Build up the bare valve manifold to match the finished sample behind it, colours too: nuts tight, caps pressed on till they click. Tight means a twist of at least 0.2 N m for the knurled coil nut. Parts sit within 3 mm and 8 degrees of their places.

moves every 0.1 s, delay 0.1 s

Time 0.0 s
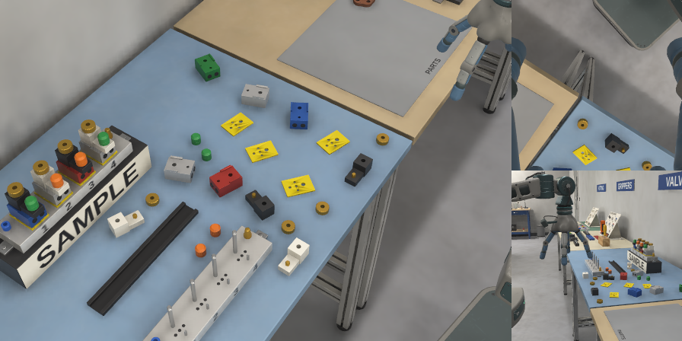C550 R610729499500600500430500428160t500407658i593500658m500593658r407500658e678675477

hold
R500497500
R500490500e500491500
R500482500e500482500
R500479500e500478500
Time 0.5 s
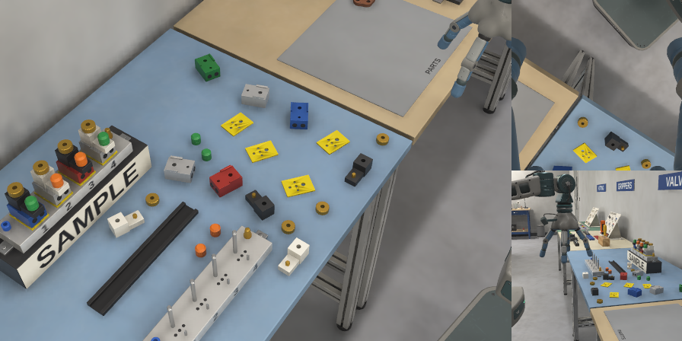C550 R610726499500600500430500428160t500407658i593500658m500593658r407500658e678674477

R500481500e500479500
R500487500e500484500
hold
hold
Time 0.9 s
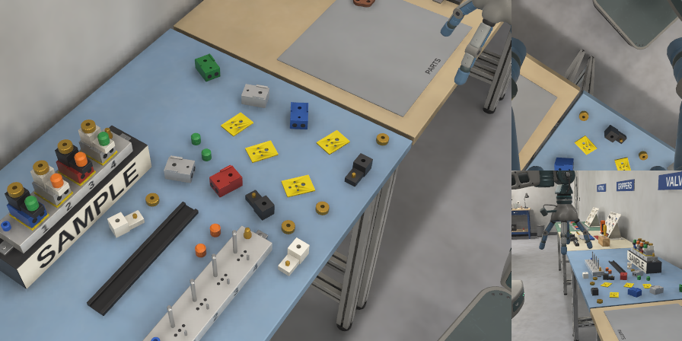C550 R610719499500600500430500428160t500407658i593500658m500593658r407500658e678665477

hold
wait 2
B500500501
B500500505
B500500513
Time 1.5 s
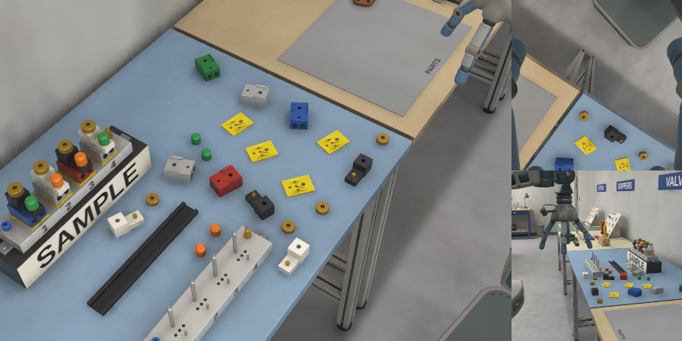C550 R610719499500600500430500428160t500407658i593500658m500593658r407500658e678665477

B500500521
B500500529
B500500535
B500500542
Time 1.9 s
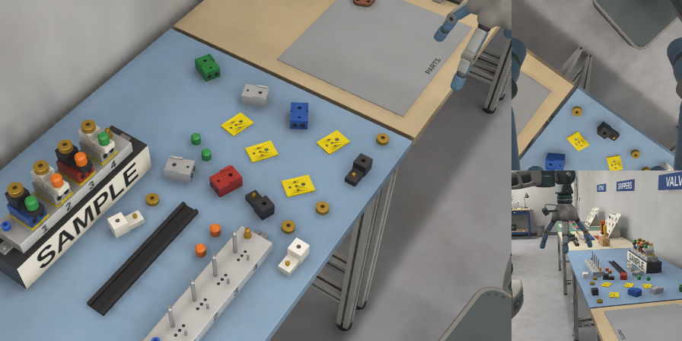C550 R606719495500600500435500424160t500407658i593500658m500593658r407500658e675665477

B500500548
R499500499 B500500554
B500500559
B500500564
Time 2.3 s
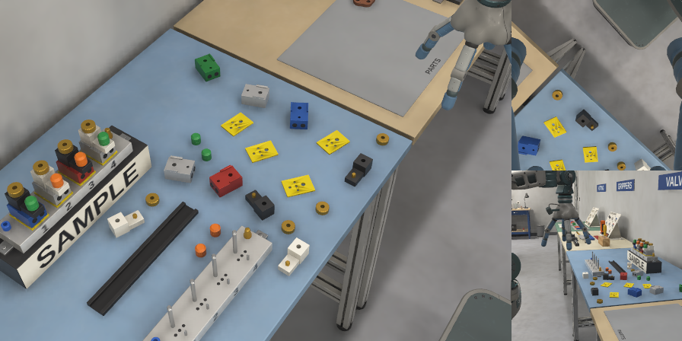C550 R595719482500600500448500415160t500407658i593500658m500593658r407500658e665665476

B500500568
B500500572
B500500576
B500500579
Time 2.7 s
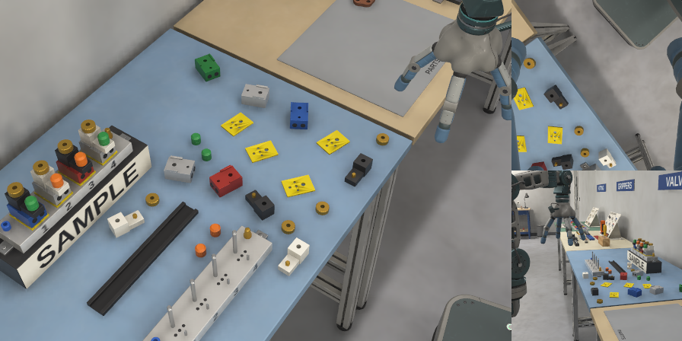C550 R587719467500600500465500406160t500407658i593500658m500593658r407500658e658665474

B500500581
B500500582
B500500582
B500500582
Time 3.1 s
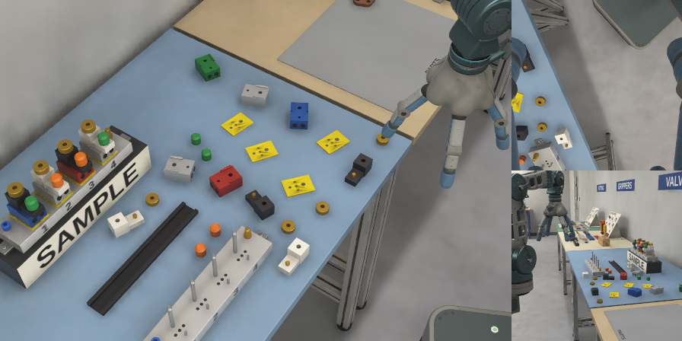C550 R580719444500600500489500401160t500407658i593500658m500593658r407500658e647665469

B500500582
B500500581
B500500578
B500500575
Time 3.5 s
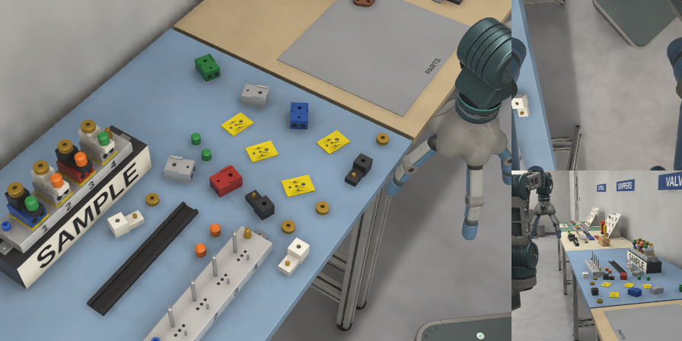C550 R579719419500600500514500401160t500407658i593500658m500593658r407500658e637665460

B500500572
B500500568
B500500563
B500500557
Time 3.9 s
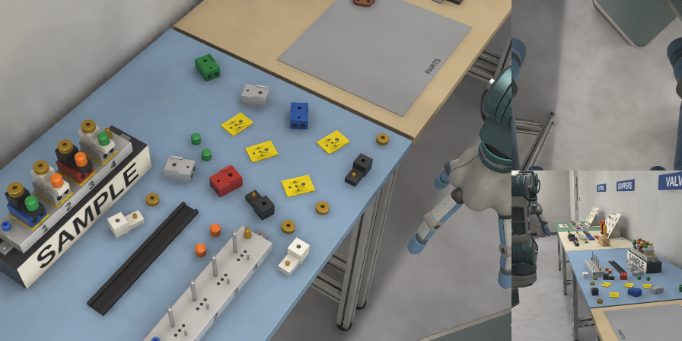C550 R583719398500600500536500407160t500407658i593500658m500593658r407500658e631665451

B500500552
B500500546
B500500539
R500500501 B500500532
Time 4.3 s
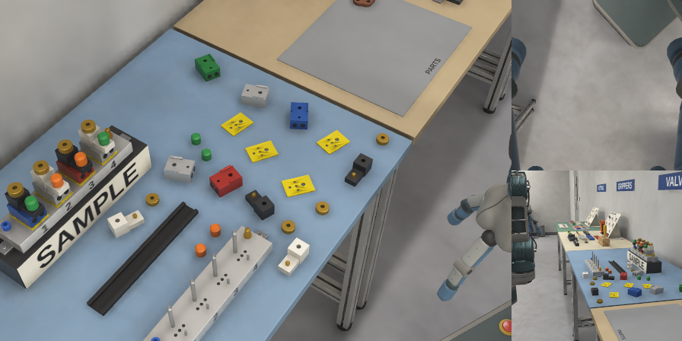C550 R589719384500600500550500414160t500407658i593500658m500593658r407500658e628665443

B500500526
B500500519
B500500511
B501500504
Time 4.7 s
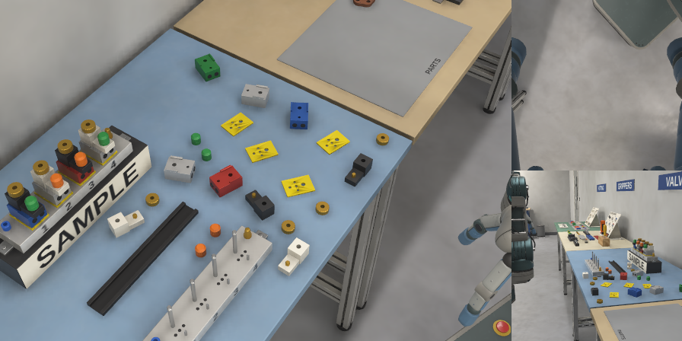C550 R593719377500600500557500418160t500407658i593500658m500593658r407500658e627665440

B509500500
R499500500 B523500499
B537500500
B548500500
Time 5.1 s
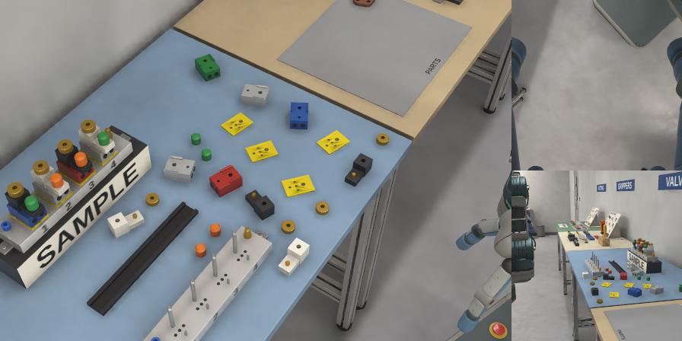C550 R590719374500600500558500419160t500407658i593500658m500593658r407500658e623665437

B554500500
B556500500
B553500501
B545500501
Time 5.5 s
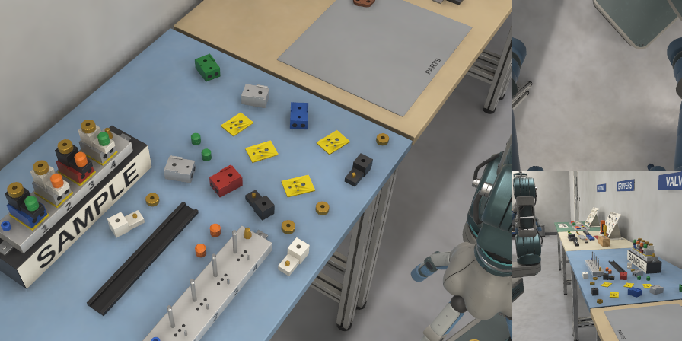C550 R571719360500600500558500419160t500407658i593500658m500593658r407500658e604665423

B533500500
B519500500
B507500499
B502500493
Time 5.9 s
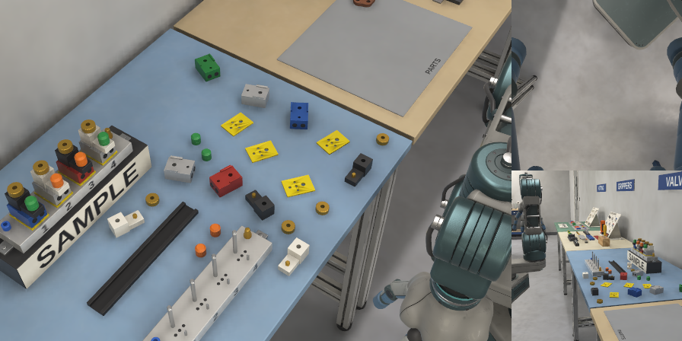C550 R558720351500600500558500419160t500407658i593500658m500593658r407500658e592665414

B502500485
B504500476
B506500468
R500500501 B508500460
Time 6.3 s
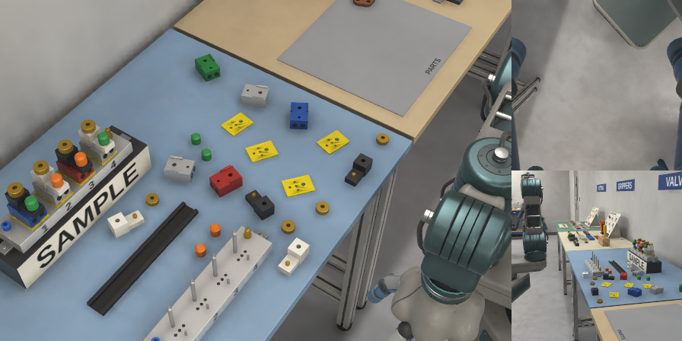C550 R555719355500600500554500416160t500407658i593500658m500593658r407500658e591665417

B509500454
B511499448
B512499441
R499500500 B513499436
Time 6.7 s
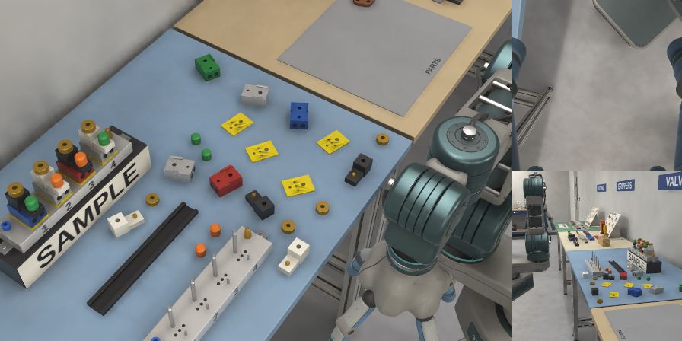C550 R546719364500600500543500410160t500407658i593500658m500593658r407500658e590665420

B514499432
B516499428
B516499424
B516499422
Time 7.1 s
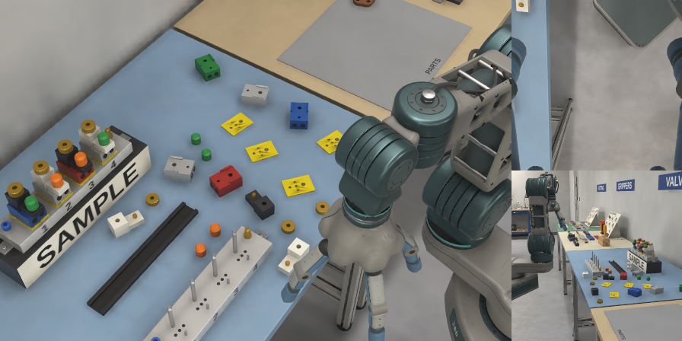C550 R534719382500600500523500403160t500407658i593500658m500593658r407500658e589665427

B517499420
B517499419
B517499418
B517499419
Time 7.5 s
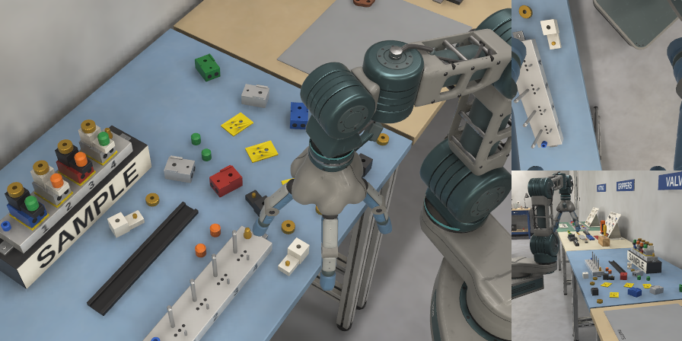C550 R526719404500600500499500400160t500407658i593500658m500593658r407500658e590665435

B517499421
B516499424
B515499427
B514499431
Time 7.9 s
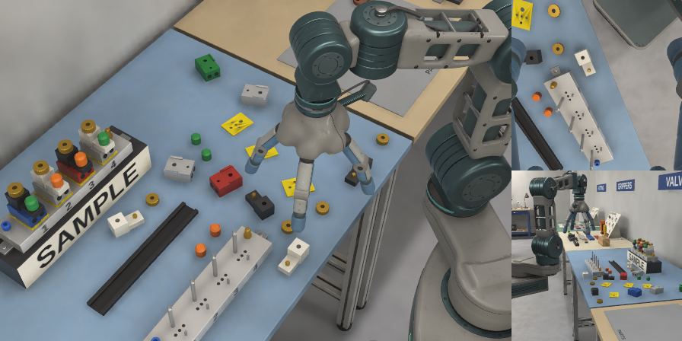C550 R523719429500600500474500403160t500407658i593500658m500593658r407500658e593665443

B513499436
B513499441
B512499447
B510499454
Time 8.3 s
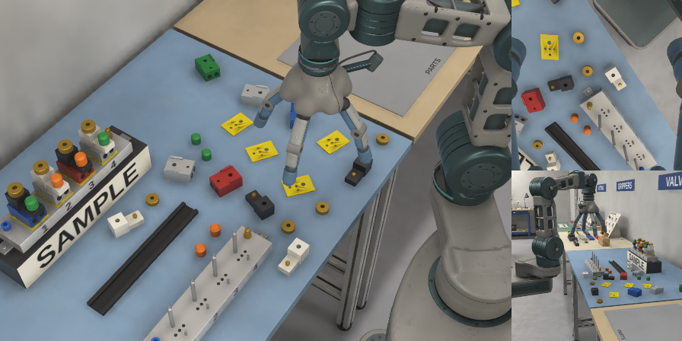C550 R526719449500600500456500410160t500407658i593500658m500593658r407500658e597665449

B508499462
B506499470
B505499477
R500500499 B503499485
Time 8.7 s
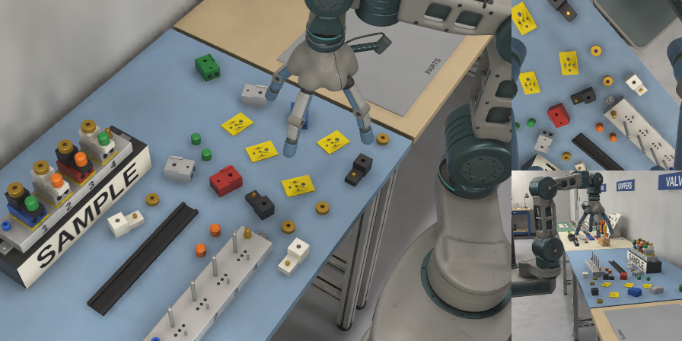C550 R529719460500600500445500417160t500407658i593500658m500593658r407500658e600665452

B501499493
hold
hold
hold
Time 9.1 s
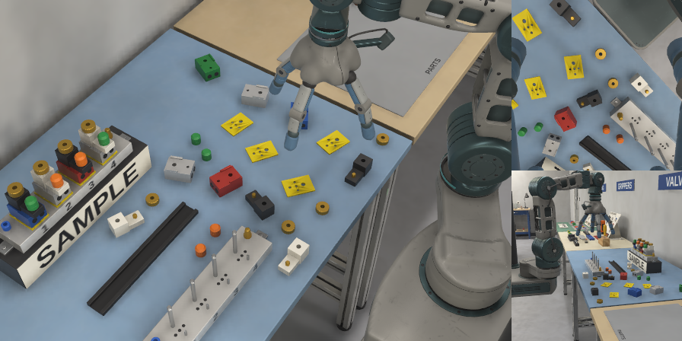C550 R530719463500600500442500418160t500407658i593500658m500593658r407500658e601665452

R494505498500502500500t500508500i492500500m500492500r508500500 B500500500
R488511494500504500500t500512500i488500500m500488500r512500500
R482518491499506500500t500511500i489500500m500489500r511500500
R478521489499507500500t500511499i490500499m500490499r510500499
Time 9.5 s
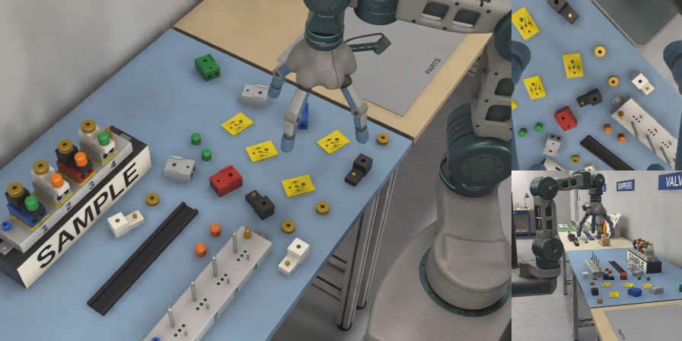C550 R527722462500600500440500420154t500414658i587500658m500587658r413500658e598665453

R477523488498508500500t500511500i489500500m500489500r511500500
R476524488498509500500t500511500i489500500m500489500r511500500
R476524488499510500500t500512500i489500500m500489500r511500500
R475523488499511500500t500511500i489500500m500489500r511500500
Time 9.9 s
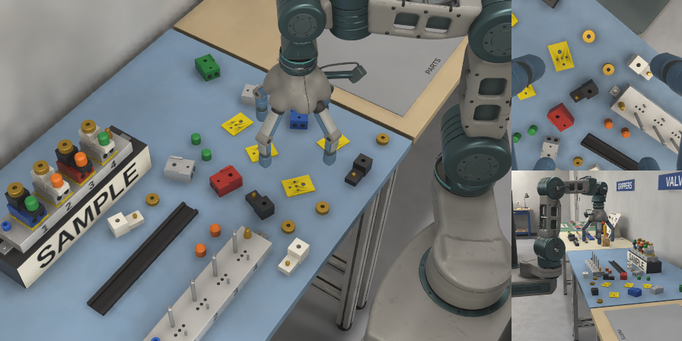C550 R518731457501600498431499428127t500428658i574500658m500574658r426500658e589665453

R475523487498511500500t500511500i489500500m500489500r511500500
R475523488498511500500t500512500i489500500m500489500r511500500
R476523489499511500500t500512500i489500500m500489500r511500500
R476523488499511500500t500512500i489500500m500489500r511500500
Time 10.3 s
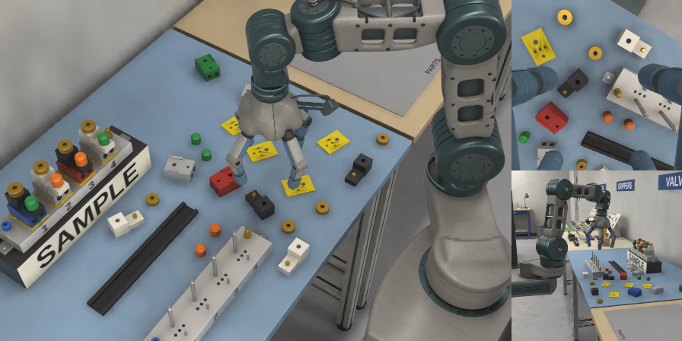C550 R507741452501600496420499440100t500442658i561500658m500561658r439500658e577667454

R476523488499511500500t500512500i488500500m500488500r512500500
R476524488498511500500t500512500i488500500m500488500r512500500
R476524488498511500500t500513500i487500500m500487500r513500500
R476523488499510500500t500513500i487500500m500487500r513500500
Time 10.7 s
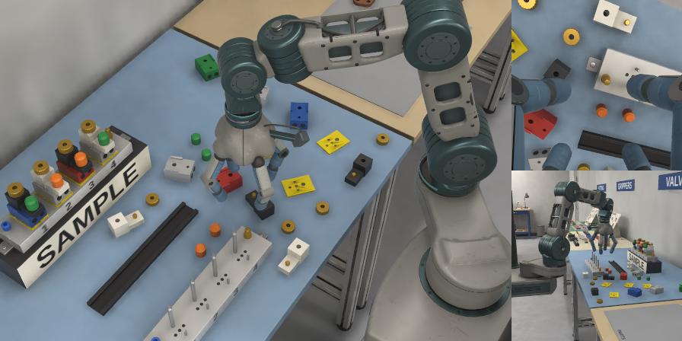C550 R495753446502600493410499456068t500459658i546500658m500546658r454500658e562670453

R476523488499510499500t500513500i487500500m500487500r513500500
R475523488499510499500t500511500i487500500m500487500r513500500
R475523488499510500500t500506500i487500500m500487500r513500500
R477523488499509500500t500504499i493500498m500493498r507500498
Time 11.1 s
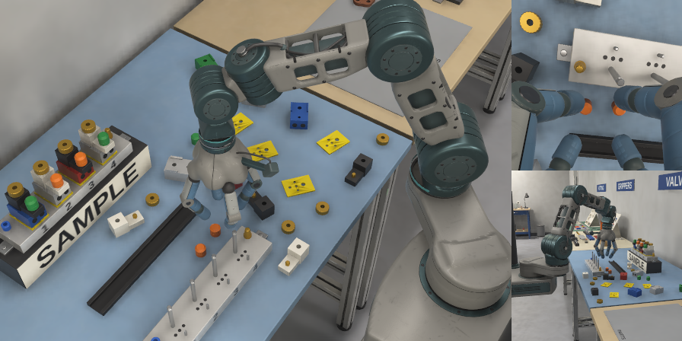C550 R484763441502600492404500470038t500474658i531500658m500531658r469500658e549675451

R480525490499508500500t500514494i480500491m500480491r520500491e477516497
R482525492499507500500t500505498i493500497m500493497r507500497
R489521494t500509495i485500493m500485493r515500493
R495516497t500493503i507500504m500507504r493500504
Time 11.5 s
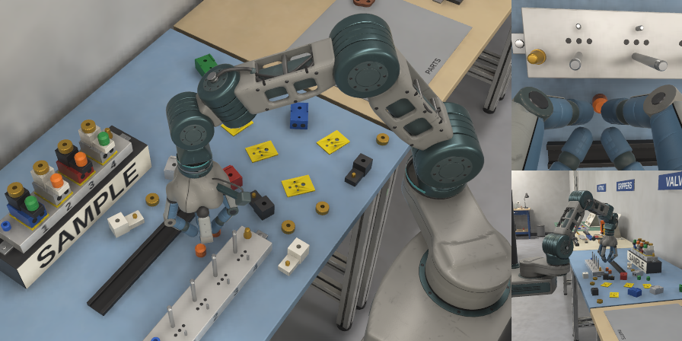C550 R477772437502599490402501481014t500484654i517500653m500517653r483500653e541680450

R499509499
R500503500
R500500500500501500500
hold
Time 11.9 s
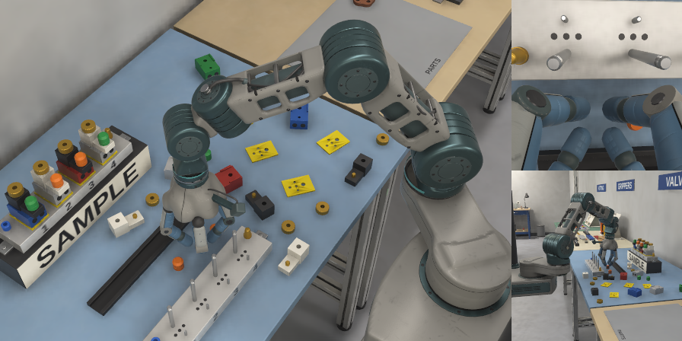C550 R475777436502599490402500481025t500478657i522500656m500522656r478500656e539681449

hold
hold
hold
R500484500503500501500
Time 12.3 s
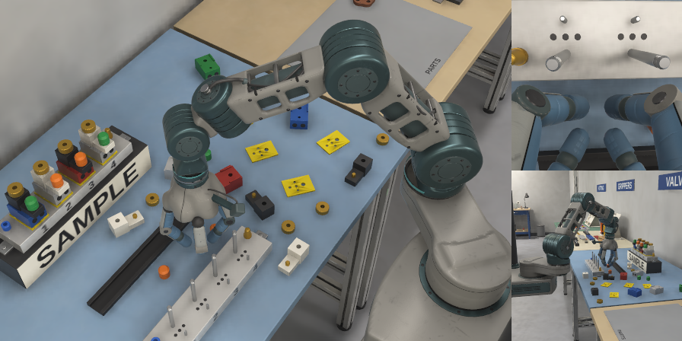C550 R475777436502599490402500482027t500477657i523500657m500523657r477500657e539681449

R500469500506500502500
R500464498507500501500
R500469499506500501500
R500481499504500500500
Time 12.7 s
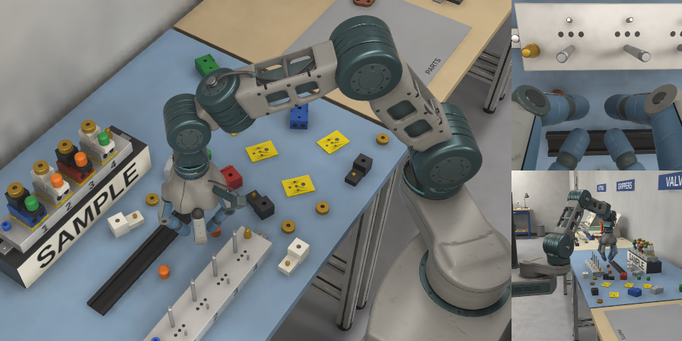C550 R475767436500600497402500483027t500477657i523500657m500523657r477500657e543678447

hold
hold
hold
Rt500499501i501500501m500501501r499500501
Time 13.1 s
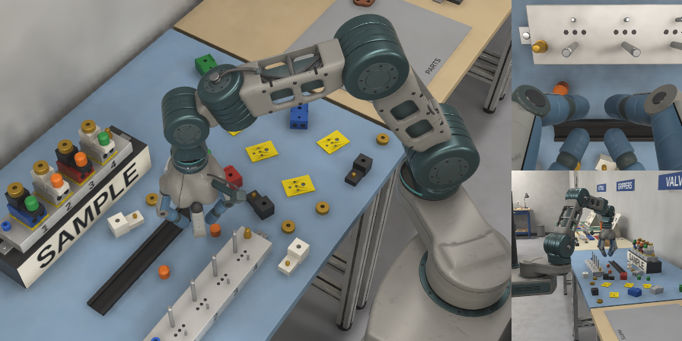C550 R475762436500600500402500482027t500477657i523500657m500523657r477500657e544676446

Rt500489504i515500505m500510504r485500505
Rt500467507i549500506m500533507r451500506
Rt500446503i576500495m500555503r424500495
Rt500444497i575500484m500559497r425500484
Rt500461493i558500476m500543493r442500476
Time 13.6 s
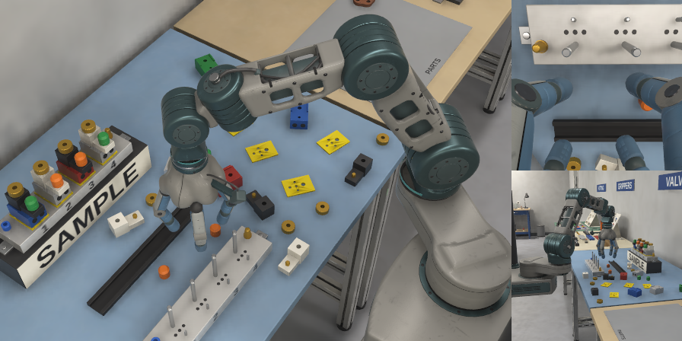C550 R475762436500600500402500483086t500446664i564500664m500551664r436500664e544676446

hold
Ri516500488m500509497r484500488
Ri508500494r492500494
R501500501t500505500m500494500
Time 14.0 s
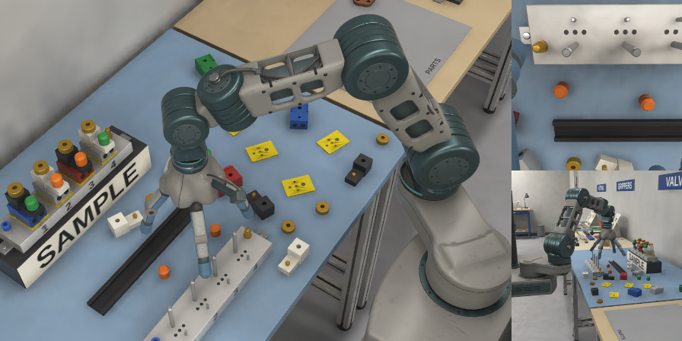C550 R475762436500600500402500483160t500407658i620500641m500593658r380500641e544676446

R505501506t500512500m500488500
R511502512t500512500m500488500
R517503519t500511500m500489500
R521504523t500511500m500489500
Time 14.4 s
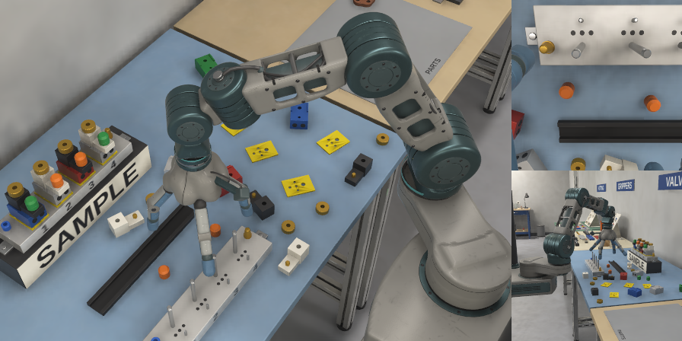C550 R478762438500600500402500483147t500418658i624500638m500583658r376500638e546675447

R523505525t500511500m500489500
R524505526t500511500m500489500
R524505526t500511500m500489500
R524505526t500511500m500489500
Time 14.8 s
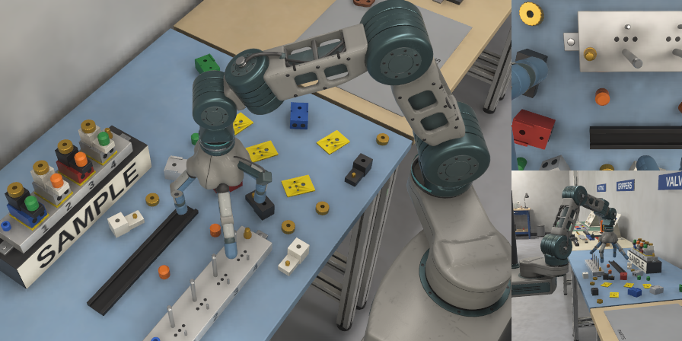C550 R487765449500600500402500482121t500431658i624500638m500571658r376500638e554673451

R524505525t500511500m500489500
R523504525t500511500m500489500
R524505526500502500500t500512500m500489500
R524505526500505500500t500512500m500488500
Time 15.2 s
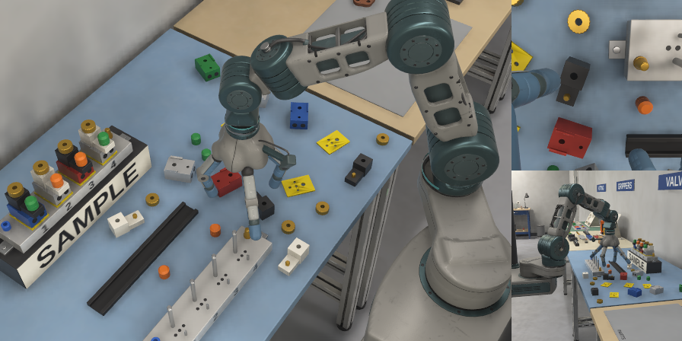C550 R498767460500600500402500482095t500445658i624500638m500558658r376500638e563671455

R524505526500511500500t500512500m500488500
R523505526501517500500t500513500m500487500
R524505526500521499500t500513500m500487500
R524505525500523499500t500513500m500487500e515503507
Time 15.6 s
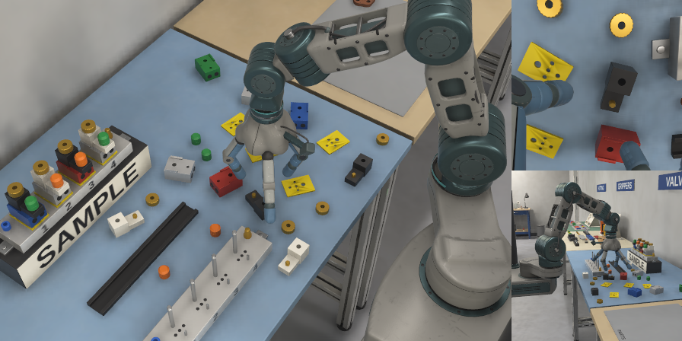C550 R508769471499600500400499498066t500460658i624500638m500545658r376500638e571670458

R523504525500524500500t500513500m500487500
R524504525500525500500t500513500m500487500
R523505526500526500500t500512499m500487499
R523505526501525500500t500506499m500487499
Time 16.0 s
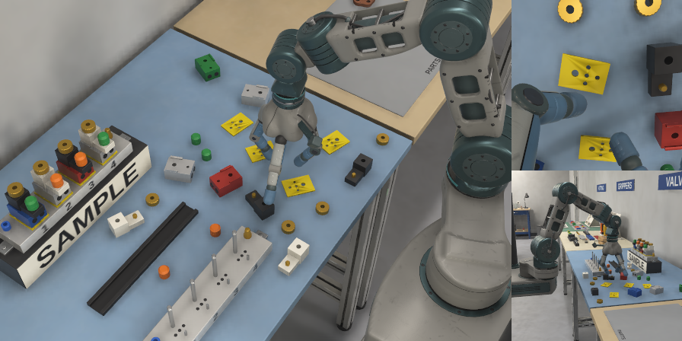C550 R518771482500600500406500533034t500476658i624500638m500529658r376500638e577670461

R524505526501524500500t500504498m500494497
R524505525500523500500t500513493i497500502m500481490r503500502
R523506525500521500500t500503499i499500500m500494498r501500500
R521507523500518500500t500510495i497500503m500482491r503500503
